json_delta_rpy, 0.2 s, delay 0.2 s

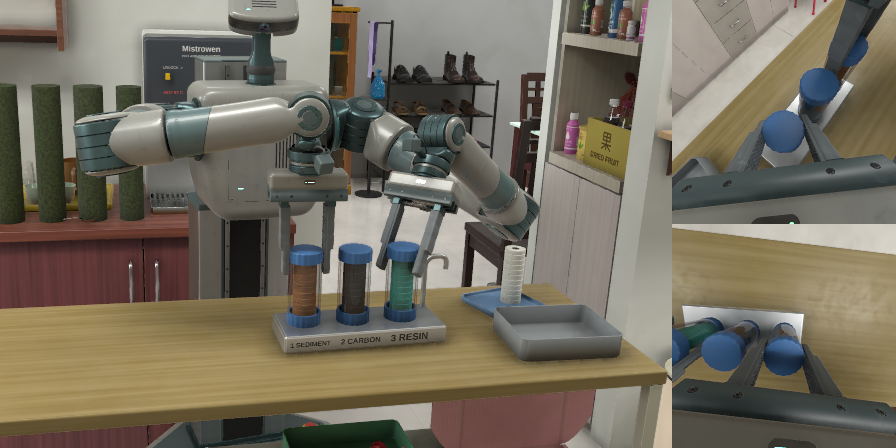R 616 -88 139, 0 0 -100, -20 -98 0, 58. L 645 77 134, 36 -45 -82, -78 -62 0, 58. Camera 1900 -567 607, -89 37 -28, 37 93 4

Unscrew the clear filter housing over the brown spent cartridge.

{"right": {"position": {"x": 0.0, "y": -0.1, "z": 0.0}, "rotation": {"roll": 0.0, "pitch": 0.0, "yaw": 19.1}, "grip": 0.37}, "left": {"position": {"x": 0.0, "y": -0.1, "z": 0.0}, "grip": 0.42}}
